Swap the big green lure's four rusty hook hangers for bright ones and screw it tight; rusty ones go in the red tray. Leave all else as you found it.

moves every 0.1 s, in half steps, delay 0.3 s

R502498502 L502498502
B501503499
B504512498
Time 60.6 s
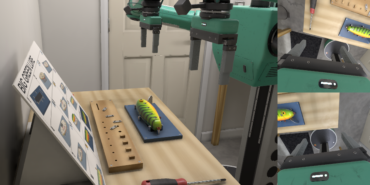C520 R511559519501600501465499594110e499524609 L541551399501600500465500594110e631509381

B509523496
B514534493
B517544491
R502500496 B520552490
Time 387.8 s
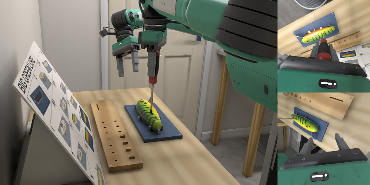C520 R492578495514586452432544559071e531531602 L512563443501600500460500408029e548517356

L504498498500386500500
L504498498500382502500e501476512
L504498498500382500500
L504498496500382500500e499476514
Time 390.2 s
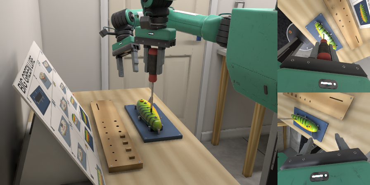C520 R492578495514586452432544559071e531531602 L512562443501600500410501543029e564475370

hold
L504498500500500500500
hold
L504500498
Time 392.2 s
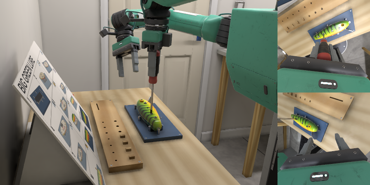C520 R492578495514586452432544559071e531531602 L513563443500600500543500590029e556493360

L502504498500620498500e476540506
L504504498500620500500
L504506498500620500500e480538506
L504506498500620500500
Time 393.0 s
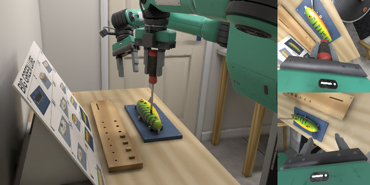C520 R492578495514586452432544559071e531531602 L512563443501600500585499447029e551508356

L504506498500620500500
L504504498500612500500e485528511
L504496498500570500500
L504490498500518500500
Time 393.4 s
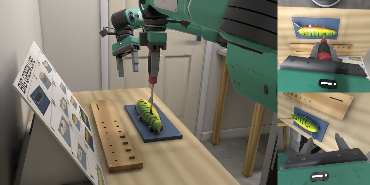C520 R492578495514586452432544559071e531531602 L512563443501600500512500401029e549514356

L504490498500454500500
L504494498500406500500e497480514
L502498498500386500500
L502498498500382500500e499476514
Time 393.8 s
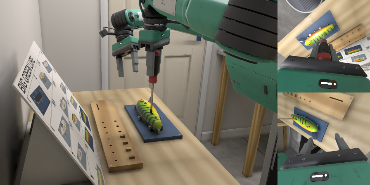C520 R492578495514586452432544559071e531531602 L512563443501600500452500412029e548516356

L504500498500382500500
L504498498500382500500e501474514
L504498498500382500500
L504498498500382500500e501472516
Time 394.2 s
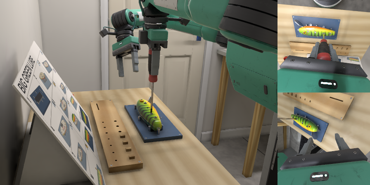C520 R492578495514586452432544559071e531531602 L512562443501600500528500404029e550511356

L504500498500382500500
L504500500500382500500e501472518
L504500500500382500500
L504498498500380500500e502468524
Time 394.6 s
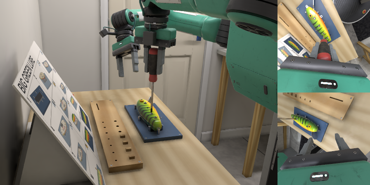C520 R492578495514586452432544559071e531531602 L512562442501600500592499461029e552504357

L504500498500382500500
L504500500500382500500e502468526
L504500500500382500500
L502498500500382500500e504464530
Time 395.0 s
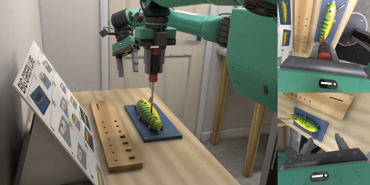C520 R492578495514586452432544559071e531531602 L512562442501600500588499547029e555497358

L504498500500382500500
L504498498500380500500e507464534
L504498498500382502500
L502498500500382502500e507462540
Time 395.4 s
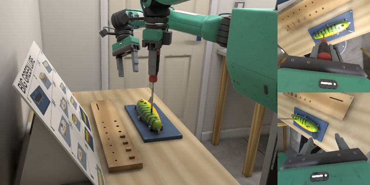C520 R492578495514586452432544559071e531531602 L513562443501600500519500598029e558488361

L502500500500382500500
L502500498500390500500e508466544
L502498498500430502500
L504498498500474502500
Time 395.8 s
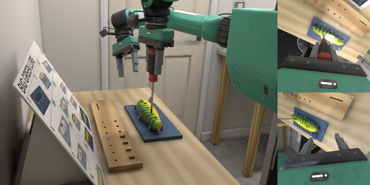C520 R492578495514586452432544559071e531531602 L513562443501600500435501576029e562479367

L504500498
hold
hold
hold
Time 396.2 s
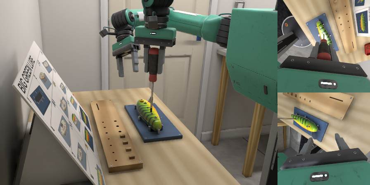C520 R492578495514586452432544559071e531531602 L513562443501600500405501532029e566473371

hold
L504500500
hold
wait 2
L504504498
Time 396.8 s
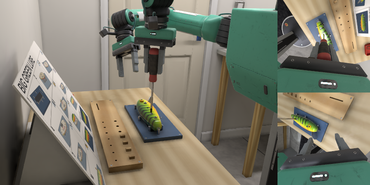C520 R492578495514586452432544559071e531531602 L512562443501600500405501533029e566473371

L504508498
L504510498
L502508498500508500500
L504506498500546500500
L504506498500586500500e467544485
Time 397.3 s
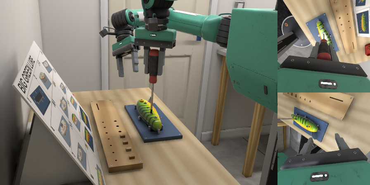C520 R492578495514586452432544559071e531531602 L512563443501600500405501533029e565473371

L502506498500606498500
L502506498502610498500e464554483
L504506498502610500500
L504506498502610500500e469550489
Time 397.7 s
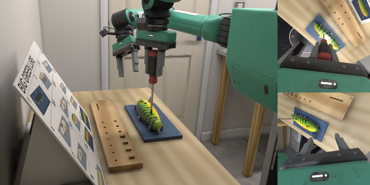C520 R492578495514586452432544559071e531531602 L513563443500600499428501569029e563477368

L504506498500610500500
L504506498500610500500e471548494
L504506498500610498500
L502506498500610498500e472548496
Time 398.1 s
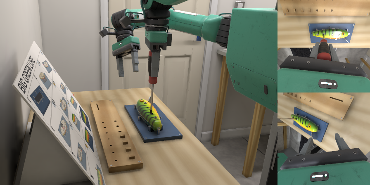C520 R492578495514586452432544559071e531531602 L513563443501600500501500600029e559486363

L504506498502612498500
L504506498502612500500e476544500
L504506498500610500500
L504506498500610500500e478540504
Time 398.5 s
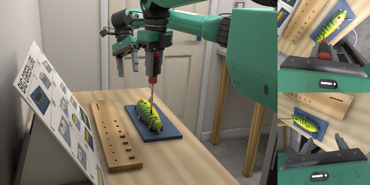C520 R492578495514586452432544559071e531531602 L512563443501600499574500568029e555494360

L504506498500610498500
L504506498500610498500e479538508
L504506498500610498500
L504506498500612500500e481536508
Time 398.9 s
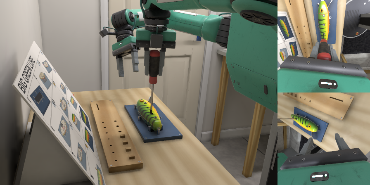C520 R492578495514586452432544559071e531531602 L512563443500600500600500492029e553502357

L504506498500612500500
L504506498500610498500e481536510
L502506498500612498500e483532509
L504506498500606498500
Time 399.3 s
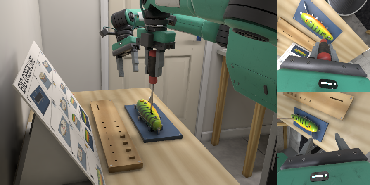C520 R492578495514586452432544559071e531531602 L512563443500600500562500422029e551508356

L504506498500568500500
hold
hold
hold
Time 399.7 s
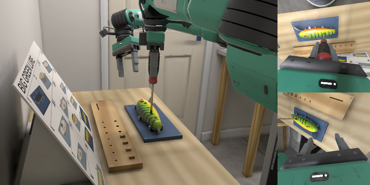C520 R492578495514586452432544559071e531531602 L512563443501600500492500400029e549513356

L504506498500494500500
L502504498500486500500
L502502498
L502498498500496500500
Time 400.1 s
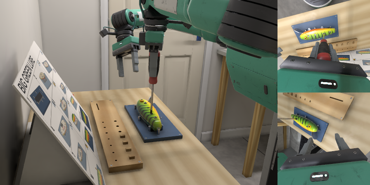C520 R492578495514586452432544559071e531531602 L512563443501600500489500401029e549514356

L504494500
L504490500
L504490498
Le493496513
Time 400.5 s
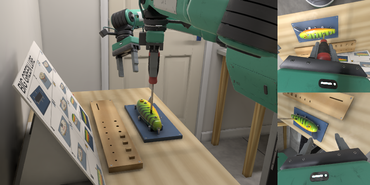C520 R492578495514586452432544559071e531531602 L512563443501600500495500400029e549514356

hold
hold
L502496502500450500500
L502490504500400500500e497476518
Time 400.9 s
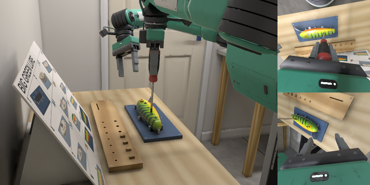C520 R492578495514586452432544559071e531531602 L512562443501600500495500400029e549513356

L503490508500384500500e498466524
L501492512500382500500e496468526
L499494516500382500500e493470533
L499494518500384500500e493470535
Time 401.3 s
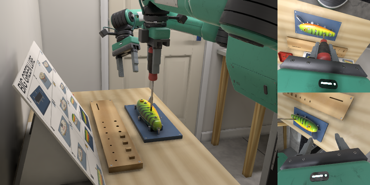C520 R492578495514586452432544559071e531531602 L512561443501600500541499409029e550510357

L500494520500382500500e493468539
L498494524500380500500e493468541
L498496524500382502500e494468545
L498498526500382500500e494468547
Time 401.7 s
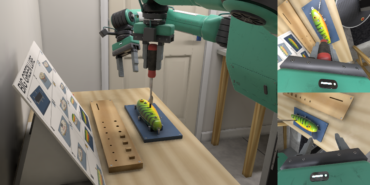C520 R492578495514586452432544559071e531531602 L512560447501600500593499463029e551502361

L498498526500382500500e494468549
L498498526500382500500e494468553
L498500526500382502500e498468552
L498502526500380502500e498468554
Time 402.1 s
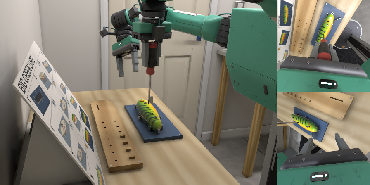C520 R492578495514586452432544559071e531531602 L510559453501600500581499559029e552493368

L498502522500382500500e501468556
L498502520502382500500e503468556
L499504518502382502500e507470556
L501504514500382502500e509470555
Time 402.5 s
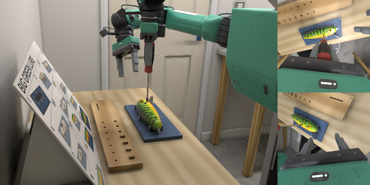C520 R492578495514586452432544559071e531531602 L509559459501600499505501600029e553484377

L501504508500382500500e511472555
L500504504500390500500e510474553
L502502502500432500500
L502500498500476502500
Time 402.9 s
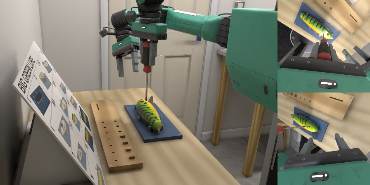C520 R492578495514586452432544559071e531531602 L509560463501600500425501567029e557475387

hold
L504500498500500500500
hold
L504504500
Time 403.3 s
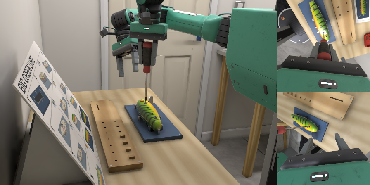C520 R492578495514586452432544559071e531531601 L508561464501600500405501531029e561470392

L504508498
L504510498
L502508498500508500500
L504506498500548500500
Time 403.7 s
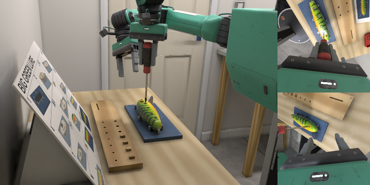C520 R492578495514586452432544559071e531531601 L508561464501600500405501531029e561470392

L504506498500592500500e460548479
L504506498502614498500e458554475
L504506498502620498500
L504504498500620500500e460560479
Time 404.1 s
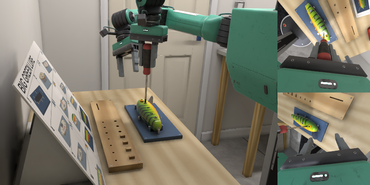C520 R492578495514586452432544559071e531531601 L508562464500600499415501553029e559472391

L504504498500618500500e465558485
L504506498500618498500e467556489
L504504498500620498500
L504504498502620498500e467556493
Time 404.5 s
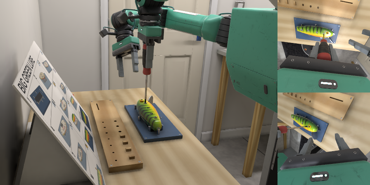C520 R492578495514586452432544559071e531531601 L508562463500600499487501599029e553481384

L504504498502618498500
L504504498500618500500e474550498
L504504498500620500500
L504506498500620498500e476548502
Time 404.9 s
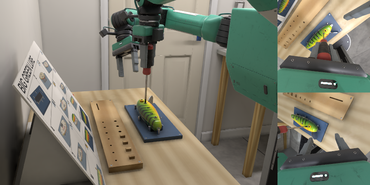C520 R492578495514586452432544559071e531531602 L508562463500600500568500573029e548491379

L502506498500618498500
L504506498500618498500e478544506
L504506498500620498500
L504506498500620500500e482542505
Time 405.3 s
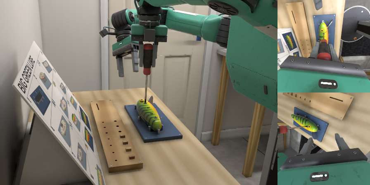C520 R492578495514586452432544559071e531531602 L508562463500600499600500504029e545499376

L504506498500618498500
L502506498500618498500e483538511
L502506498500620498500
L504506498500620500500e485536511
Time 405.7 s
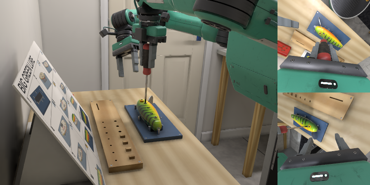C520 R492578495514586452432544559071e531531602 L508563463500600499558499418029e542506375

L504504498500610500500
L502496498500570500500
L502488498500518498500e495500514
L504488498500456500500e499484514
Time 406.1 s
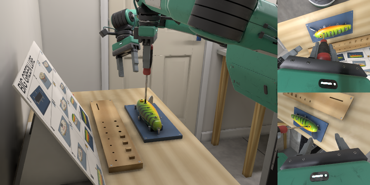C520 R492578495514586452432544559071e531531602 L508563463500600499474499403029e540513375

L504494500500408502500e501480512
L504498498500386502500
L504500498502382500500e503480512
L504500498502382500500
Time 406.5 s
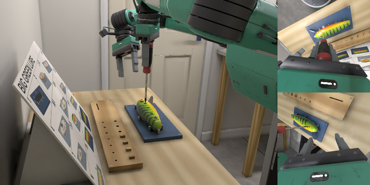C520 R492578495514586452432544559071e531531602 L508561463501600499478499402029e540512375

L504498498500382500500e503476516
L504498498500382500500
L504498498500380500500e505472518
L504500498500382500500
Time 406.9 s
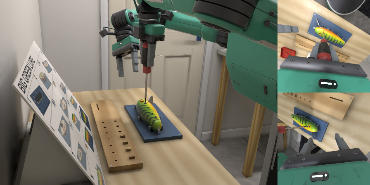C520 R492578495514586452432544559071e531531602 L508561463501600500562500421029e542507375

L504498500500382500500e506470522
L504498500500382500500
L504498500500380500500e508468525
L504500498500380500500
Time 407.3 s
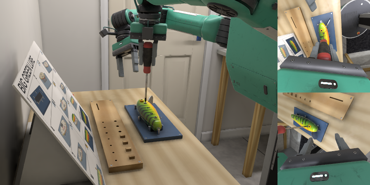C520 R492578495514586452432544559071e531531602 L508561463501600500600499498029e545500376

L504500498500382500500e508468527
L504500500500382500500
L504498500500382502500e511466533
L502498500500382502500e513464537
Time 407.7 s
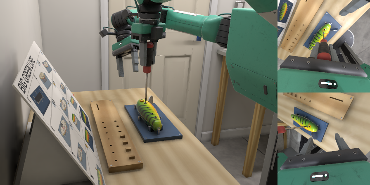C520 R492578495514586452432544559071e531531602 L508561463501600499564500577029e548491379

L502498500502382500500
L504498500502382500500e513468541
L504500498500380500500
L502498498498382500500e518466551
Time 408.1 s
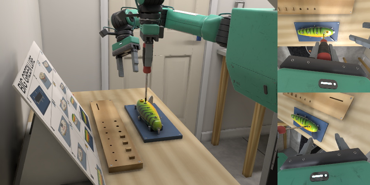C520 R492578495514586452432544559071e531531602 L508561463501600499480501598029e553482383

L502498498500390500500
L502498498500430502500
hold
hold
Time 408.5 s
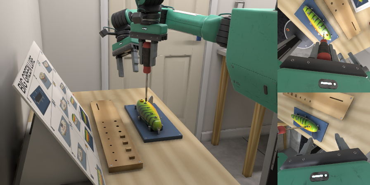C520 R492578495514586452432544559071e531531602 L508561463501600499417502555029e559473390

L502500498500500500500
hold
L504504500
L504508498e478520504
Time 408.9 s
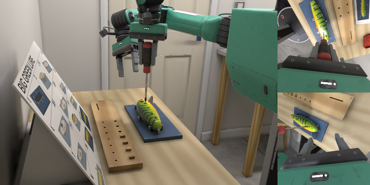C520 R492578495514586452432544559071e531531601 L508561463501600500404501527029e561470393

L504510496e474526498
L504508496500508500500e472530496
L504504498500550500500e467540489
L504504498500594500500
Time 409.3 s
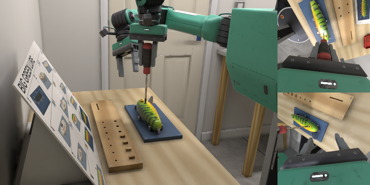C520 R492578495514586452432544559071e531531601 L508562463501600499404501527029e560470392

L504504498500614498500e460558477
L504504498500618498500
L504504498500620498500e462558483
L504504498502620498500
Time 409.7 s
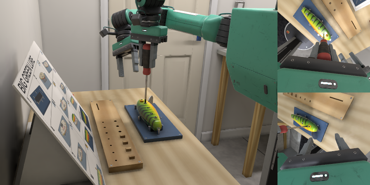C520 R492578495514586452432544559071e531531602 L508562463500600499426501568029e556476387

L504504498502620500500e469552491
L504504498500620500500
L504504498500620500500e472552496
L504504498500620498500
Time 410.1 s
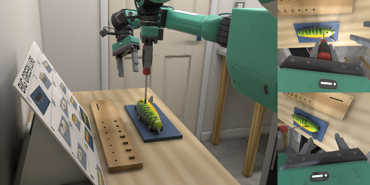C520 R492578495514586452432544559071e531531602 L508563463500600499506501600029e550486381

L504504498500620498500e474550500
L504504498500620500500
L504504498500620500500e478546504
L504504498500620498500
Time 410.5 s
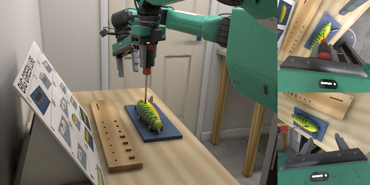C520 R492578495514586452432544559071e531531602 L508563463500600500582500558029e546495377

L504504498500620498500e479542510
L504504498500620500500
L504504498500620500500e483538509
L504504498500620498500e487524513
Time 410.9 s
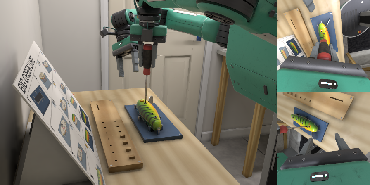C520 R492578495514586452432544559071e531531602 L508563463501600500596499473029e543503376

L504504500500620498500e489516515
L504504500500620500500
L504504500500620500500
L504502498500612500500e485532513
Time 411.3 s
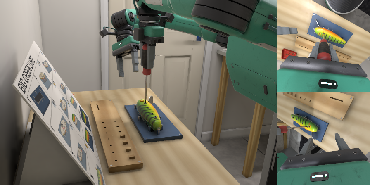C520 R492578495514586452432544559071e531531602 L508563463501600500539500408029e542509375

L504496498500572500500
L502490500500518500500
L502488500500454500500
L504492498500406500500e501480514
